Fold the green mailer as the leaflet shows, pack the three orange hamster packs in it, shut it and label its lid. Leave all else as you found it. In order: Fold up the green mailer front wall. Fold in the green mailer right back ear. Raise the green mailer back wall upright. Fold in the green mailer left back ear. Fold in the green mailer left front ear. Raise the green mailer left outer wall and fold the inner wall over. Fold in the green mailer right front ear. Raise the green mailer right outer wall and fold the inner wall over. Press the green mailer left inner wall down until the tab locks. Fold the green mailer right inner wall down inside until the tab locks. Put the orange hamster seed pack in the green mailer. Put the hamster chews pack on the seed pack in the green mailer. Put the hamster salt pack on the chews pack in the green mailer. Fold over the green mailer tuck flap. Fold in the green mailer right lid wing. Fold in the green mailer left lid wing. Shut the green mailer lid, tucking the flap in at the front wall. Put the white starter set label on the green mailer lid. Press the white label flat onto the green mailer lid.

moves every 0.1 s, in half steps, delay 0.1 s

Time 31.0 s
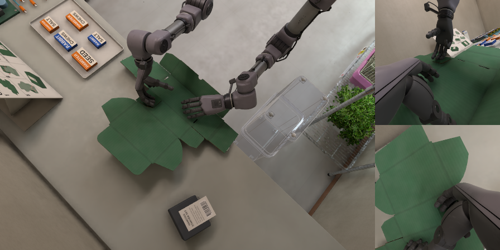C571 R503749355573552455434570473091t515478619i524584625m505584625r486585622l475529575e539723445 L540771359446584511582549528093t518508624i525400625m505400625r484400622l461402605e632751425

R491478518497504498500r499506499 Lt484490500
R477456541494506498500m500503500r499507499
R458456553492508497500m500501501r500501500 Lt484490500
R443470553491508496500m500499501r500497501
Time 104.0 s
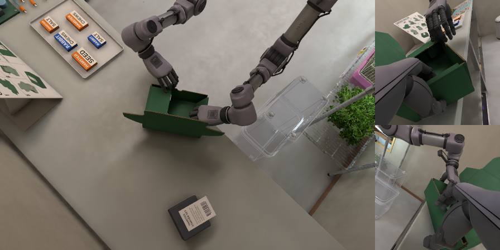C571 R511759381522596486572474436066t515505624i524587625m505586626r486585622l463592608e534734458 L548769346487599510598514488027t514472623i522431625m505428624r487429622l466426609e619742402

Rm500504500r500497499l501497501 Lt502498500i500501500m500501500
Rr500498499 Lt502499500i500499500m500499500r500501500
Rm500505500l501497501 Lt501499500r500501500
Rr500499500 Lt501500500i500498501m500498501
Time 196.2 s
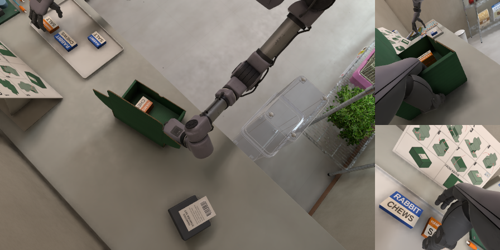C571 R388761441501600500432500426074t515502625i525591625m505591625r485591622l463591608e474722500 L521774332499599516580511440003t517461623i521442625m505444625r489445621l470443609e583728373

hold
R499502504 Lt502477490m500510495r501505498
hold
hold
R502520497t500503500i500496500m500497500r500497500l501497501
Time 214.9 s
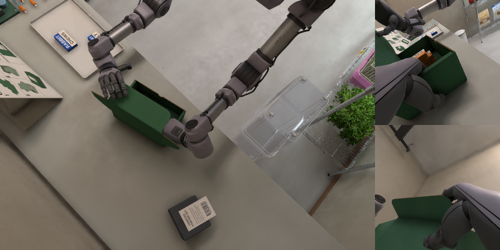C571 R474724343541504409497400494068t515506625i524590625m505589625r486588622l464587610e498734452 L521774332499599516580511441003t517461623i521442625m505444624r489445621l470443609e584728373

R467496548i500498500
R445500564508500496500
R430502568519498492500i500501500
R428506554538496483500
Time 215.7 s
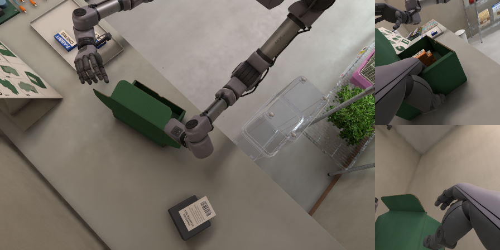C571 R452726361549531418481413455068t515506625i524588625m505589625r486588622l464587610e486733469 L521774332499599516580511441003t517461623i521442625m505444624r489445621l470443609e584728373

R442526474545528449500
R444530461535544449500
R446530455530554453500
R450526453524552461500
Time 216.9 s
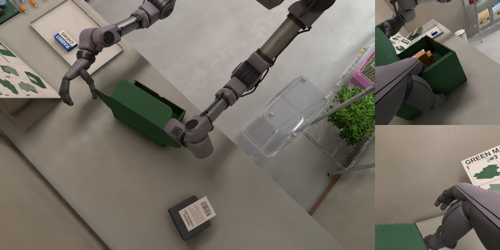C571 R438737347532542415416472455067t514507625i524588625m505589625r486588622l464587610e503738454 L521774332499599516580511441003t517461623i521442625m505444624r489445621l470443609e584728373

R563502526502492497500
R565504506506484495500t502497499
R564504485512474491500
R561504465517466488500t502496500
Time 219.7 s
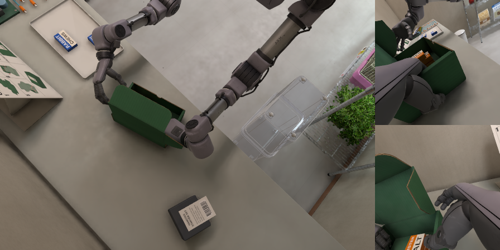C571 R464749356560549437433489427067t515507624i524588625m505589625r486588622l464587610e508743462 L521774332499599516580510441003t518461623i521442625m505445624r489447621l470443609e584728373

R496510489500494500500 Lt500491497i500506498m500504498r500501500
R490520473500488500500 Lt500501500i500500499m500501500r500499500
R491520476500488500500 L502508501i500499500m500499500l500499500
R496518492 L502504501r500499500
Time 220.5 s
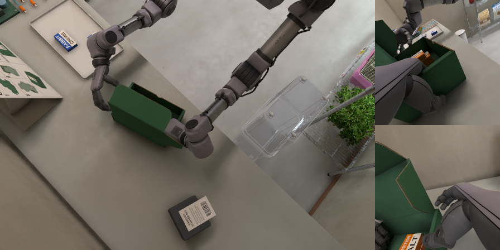C571 R463754352565548442438489422066t520507624i524588625m505589625r486588622l464587610e504740457 L521774332499599516580510441008t518464623i522440625m505442624r488445621l469440609e584728373

R502520507t492498500 L502494501t498514501i501489500m500488501r499485501l498488500
R504518505t491497500 L502488501t498513501i501489500m500489501l498489500
Rt490496499 L505472504500482507500t499512501i501489501m500489501r499488500l498489500
Rt488496499 L508452506500460517500t500511500i501490500m500489500r499488500l498492500
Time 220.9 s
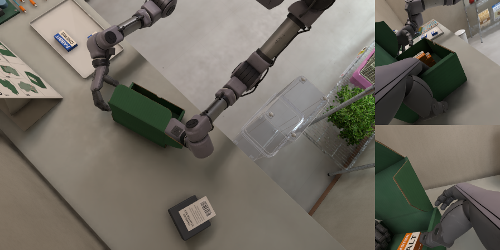C571 R463755352565548441438490422066t523508625i524588625m505589625r486588622l464587610e504740458 L521772332499599516580510441036t516478624i523427625m505428625r487429622l466427609e583728373

Rt487496499 L516430512495456514500t500511500i501490500m500489500r499487500l498491500
Rt486496499 L519408514486464502500t500509500i501492500m500492500r499490500l499494501
Rt485495499 L525410506492466491500m500495500
Rt483495499 L535428496505460486500l500499500
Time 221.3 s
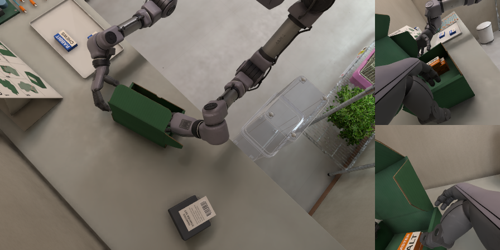C571 R463755352566548442438490422066t523508624i524588625m505589625r486588622l464587610e504740457 L523757333488599508592514464063t515492624i524414626m505414625r486414622l464415610e590737382

Rt482495499 L549454477527454487500l500498499
Rt481495499 L560472460546448489500
Rt480495498 L566484452554446495500
Rt480495498 L564490450556442502500
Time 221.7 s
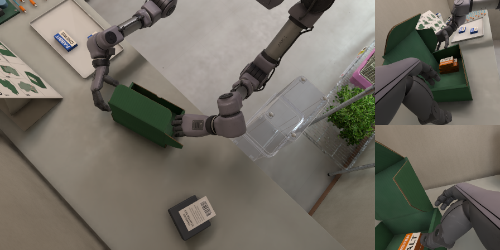C571 R463755352566548441438490422067t521506625i524588625m505589625r486588622l464587610e504740457 L533746329492597522600508500067t515495624i524412626m505412625r486412622l463413609e598738377

Rt480496498 L558492456548440513500l500501501
L547488457537434525500
L531488458526430532500l500500501
L513490455515428536500
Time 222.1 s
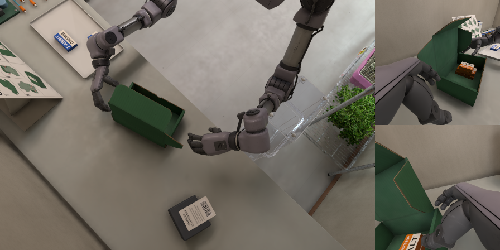C571 R463755352566547441438490422068t519505625i524588625m505589625r486588622l464587610e504740457 L544742319468583546588509546067t515495624i524412626m505412625r486412622l463412610e624738369

L497492450509428539500
L488492446506428539500
Rt481495497 L477492441505428541500
L469494435501428538500
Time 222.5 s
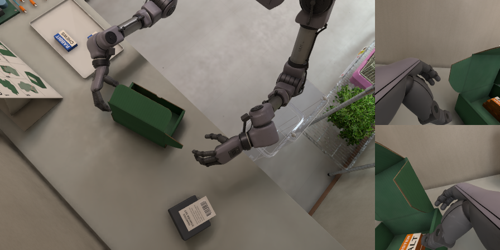C571 R463755352566547441438491422067t519506625i524588625m505589625r486588622l464587610e504740457 L543739306428564524548522585067t515495624i524412626m505412625r486412622l464414610e634743378

L457498431499436534500
L444498431498450526500
Rt481494498 L431500456499472514500
L421506489499488504500
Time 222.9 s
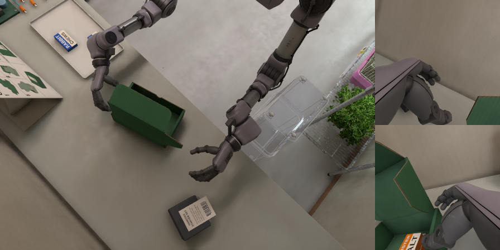C571 R463755352566548441438491422067t519506624i524588625m505589625r486588622l464587610e504740457 L533737289411543488501528596067t515495624i524412626m505412625r486412622l464414610e614747388

L451508523
L500502550
L528500566
L522502571
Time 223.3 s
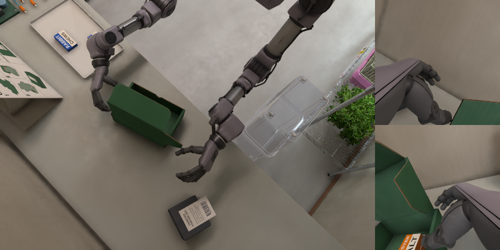C571 R462755352566548441438490422068t519505625i524588625m505589625r486588622l464587610e504740457 L524737292411541483495528596067t515495624i524412626m505412625r486412622l464414610e604746393

L505502571502502501500
Rt482495497 L492506568504506498500
L473506560508516496500
L454506548513526492500
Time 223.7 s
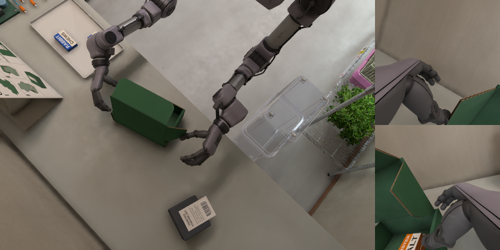C571 R462755352566548442438491422068t518506625i524588625m505589625r486588622l464587610e504740457 L526737306411542485496527596065t515493624i524412626m505412625r486412622l464414610e604749407

L439506535517534490500t501503500
L430510528522540491500
L424512516522540491500t501503500
L418512504518536489500t501503500
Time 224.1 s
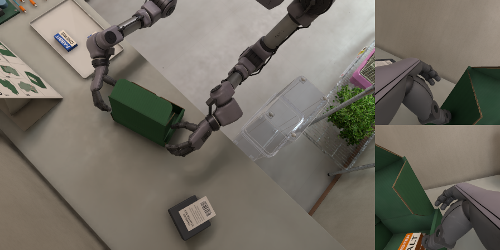C571 R462755352566548442438490422068t518506624i524588625m505589625r486588622l464587610e504740457 L514738315413548512521514597066t515493624i524412626m505412625r486412622l464414610e598746402

L421512486514530491500
L429514472512524494500
L448512466508514496500
Rt482496497 L468506469t501498500
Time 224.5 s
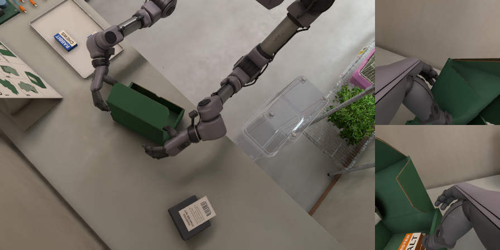C571 R462755352566548442438490422068t518505624i524588625m505589625r486588622l464587610e504740457 L497741313422550538544501590070t515498624i524412626m505412625r486412622l464414610e588737385

L484506481t501497501
L496504492t501495501
Rt483497498 Lt501494501
Rt483498498 Lt502493500
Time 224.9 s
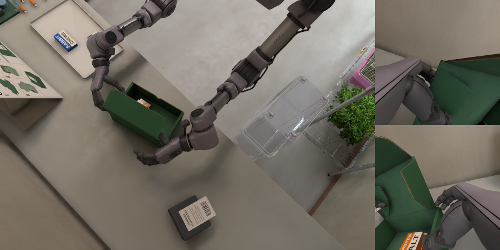C571 R463755352566548442438491422067t518506623i524588625m505589625r486588622l464587610e504740457 L492742308423550540546500589072t515499624i524412626m505412625r486412622l464414610e585733379

R504518508 L520498520t502493500
R504514505t483499498 L547492545t501493500
R504508505 L573490546t501495500
R502502504t484501498 L589486528t500496500
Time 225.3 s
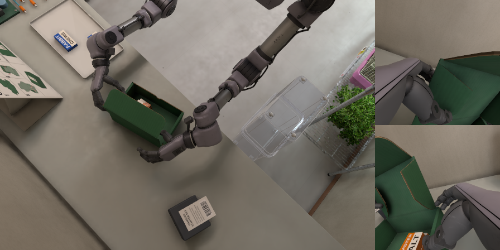C571 R463755352566548442438491422068t517506623i524588625m505589625r486588622l464587610e504740457 L497741312423550539546500589066t516493624i524412626m505412625r486412622l464414610e588736383

R502498501 L587466507505506496500t500499500
R500494500t488500499 L572440496512514494500t499502500
R500488500t491501499 L544418491519520492500t499504500
R499482502t494501499 L514406488522520487500
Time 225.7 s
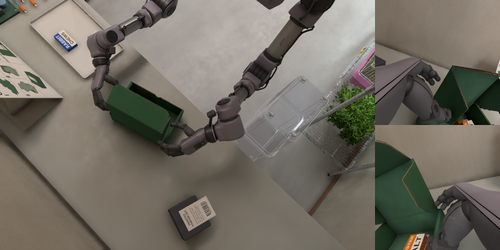C571 R463753352565548442438490422067t509507623i524588625m505589625r486588622l464587610e504740457 L514733316426550544549496587064t516491624i524412626m505412625r486412622l464414610e601741381

R488478506 L474408481525522486500
R472472514t506499502 L441408471524526488500
R456474519t510498502 L424436488519520492500
R448478526t510498502 L417470521512510494500
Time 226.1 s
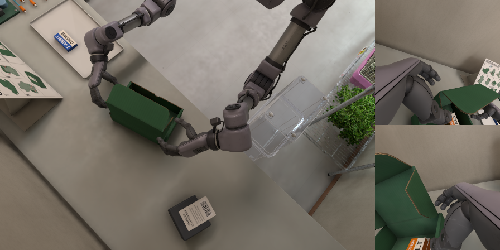C571 R461748353565549442438489422066t505507622i524588625m505589625r486588622l464587610e502739458 L511714312439546564561476575067t515494624i524412626m505412625r486412622l464414610e593725362

R461488526 L439498535507502498500
hold
L500502500
hold
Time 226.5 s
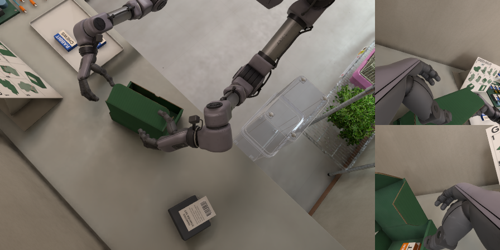C571 R452745358565549442438489422068t514505624i524588625m505589625r486588622l464587610e495736460 L498710317443544570564470571067t515494624i524412626m505412625r486412622l464414610e581718363

hold
hold
R500502500
R498502499
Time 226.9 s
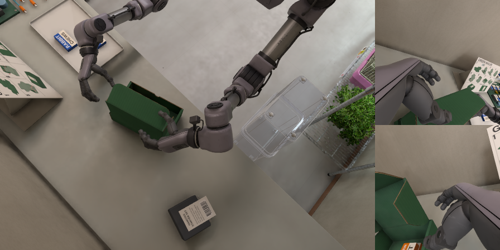C571 R453745357565549442438489422068t515505624i524588625m505589625r486588622l464587610e495736460 L498710316443544570564470571067t515494624i524412626m505412625r486412622l464414610e582718363

hold
R497500500
hold
hold
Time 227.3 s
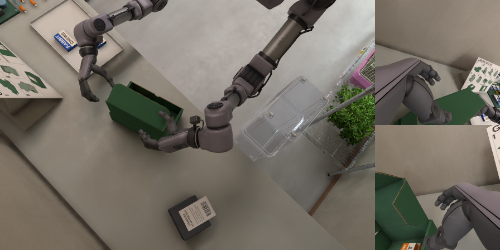C571 R453745357565549441438489422068t515505624i524588625m505589625r486588622l464587610e495736460 L499710316443544570564470571067t515494624i524412626m505412625r486412622l464414610e582718363

L501500498
L505500496 B500498500
L509500492 B500494500
L513500490 B500491500
L514500488 B500489500
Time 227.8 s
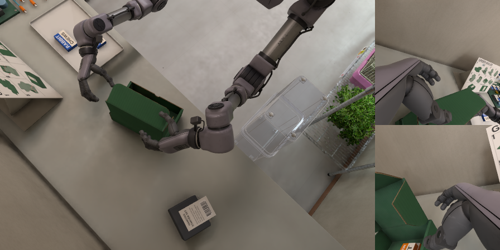C571 R452745357565548441438489422068t515505624i524588625m505589625r486588622l464587610e494736461 L499710316443544569564470571067t515494624i524412626m505412625r486412622l464414610e582718363

L519500484 B500487500
L521500485 B500487500
L521500485 B500487500
L519500484 B500488500
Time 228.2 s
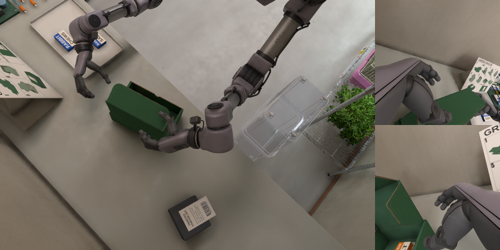C571 R448745361565549441438489422068t515505624i524588625m505589625r486588622l464587610e490736464 L499710316443544570564470571067t515494624i524412626m505412625r486412622l464414610e581718364

L515500486 B500489500
L512500491 B500492500
B500496500
L504500498
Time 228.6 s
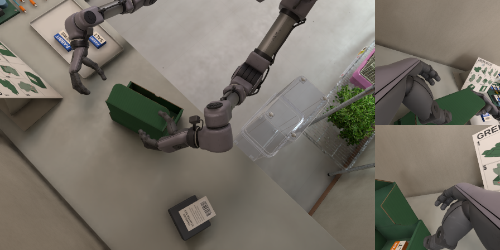C571 R444745364565549442438489422068t515505624i524588625m505589625r486588622l464587610e486736467 L498710316443544570564470571067t515494624i524412626m505412625r486412622l464414610e580718364

hold
hold
hold
L491516523
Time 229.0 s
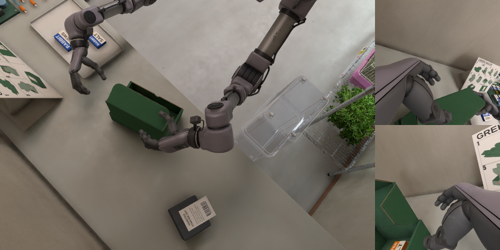C571 R444745364565549441438489422068t515505624i524588625m505589625r486588622l464587610e486736467 L499710316443544570564470571067t515494624i524412626m505412625r486412622l464414610e580718364

L484534548
L496550559497500500500
L514554558492500504500
L525550553480500510500
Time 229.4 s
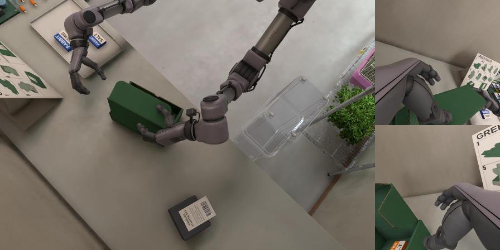C571 R444745364565549442438489422068t515505624i524588625m505589625r486588622l464587610e486736467 L497716325443544569564471571067t516494624i524412626m505412625r486412622l464414610e580725372

L526546552468502516500
L523546547464502518500
L522548544463500520500t498499500
L519550539464500518500
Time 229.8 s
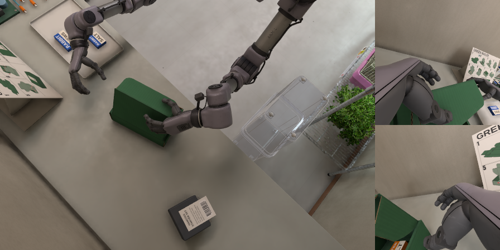C571 R444745364565549442438489422068t515505624i524588625m505589625r486588622l464587610e486736467 L502726335438552559566492575067t517495624i524412626m505412625r486412622l464414610e587738387

L515552534467500518500t497499500
L514550528467500518500
L512546524467500518500t497499500
L510542520471500516500t496499500
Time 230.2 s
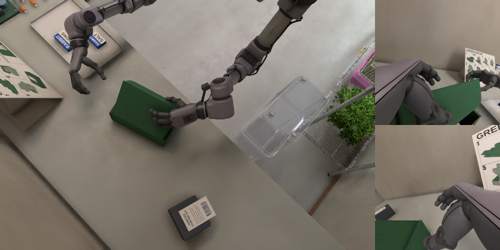C571 R444745364565549442438489422068t515505624i524588625m505589625r486588622l464587610e486736467 L506737342431556545565521573068t516495624i524412626m505412625r486412622l464414610e594747402

L508538516472500514500
L506536512476500512500t497498500
L506534509480500510500t498498500r500501500l500498499
L504528508484500508500t500494500i500502500m500502500r500504500l500499500
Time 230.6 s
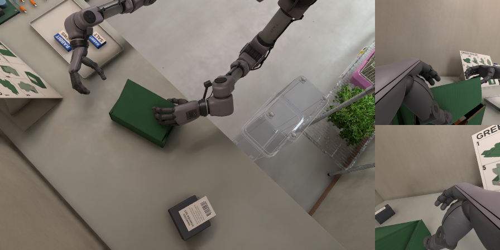C571 R444745364565549442438489422068t515505624i524588625m505589625r486588622l464587610e486736467 L507744345425557533561542567069t515496624i524412626m505412625r486412622l463413610e601750411

L504524505491502506500t501489500i500504500m500503500r500505500
Lr500501500
L500508500500500500500t500491500i500503500m500502500
Lt500494500m500502500r500501500l500501500
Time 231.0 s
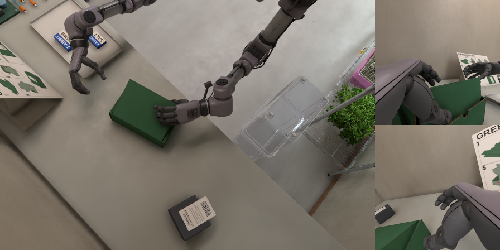C571 R444745364565549442438489422068t515505624i524588625m505589625r486588622l464587610e486736467 L508748347422556529560551562063t515493625i524416626m505415625r486412621l463410609e604751413

Lt500496500i500500499m500501500r500501500l500499500
L500506497506500499500t500498500i500498500r500501500l501503501
L500506500515500494500t500499500
L500504500525500486500m500499500r500501500
